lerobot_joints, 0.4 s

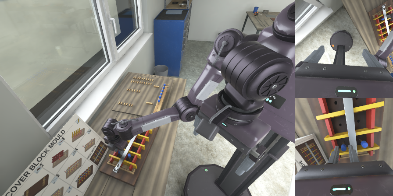R joints 25 6 19 60 30 -84 101, 529 -413 89, -1 0 -100, -49 87 0, 26. L joints 159 4 -126 110 -34 55 -157, 376 -24 520, 0 0 -100, 0 -100 0, 110. Torso joints 896. Base. Camera 602 56 854, -38 -64 -66, -84 55 -5
{"right_j1.pos": 24.7, "right_j2.pos": 5.8, "right_j3.pos": 19.2, "right_j4.pos": 59.6, "right_j5.pos": 30.2, "right_j6.pos": -84.0, "right_j7.pos": 100.8, "right_grip.pos": 24, "left_j1.pos": 159.1, "left_j2.pos": 3.7, "left_j3.pos": -125.8, "left_j4.pos": 110.5, "left_j5.pos": -34.4, "left_j6.pos": 54.7, "left_j7.pos": -157.3, "left_grip.pos": 100, "t1.pos": 895.8, "forward.pos": 0.0, "left.pos": 0.0, "turn_left.pos": 0.0}

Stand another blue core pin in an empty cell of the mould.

{"right_j1.pos": 16.1, "right_j2.pos": 7.3, "right_j3.pos": 19.9, "right_j4.pos": 74.0, "right_j5.pos": 32.7, "right_j6.pos": -92.0, "right_j7.pos": 96.9, "right_grip.pos": 24, "left_j1.pos": 159.1, "left_j2.pos": 3.7, "left_j3.pos": -125.7, "left_j4.pos": 110.5, "left_j5.pos": -34.4, "left_j6.pos": 54.7, "left_j7.pos": -157.2, "left_grip.pos": 100, "t1.pos": 895.8, "forward.pos": 0.0, "left.pos": 0.0, "turn_left.pos": 0.0}
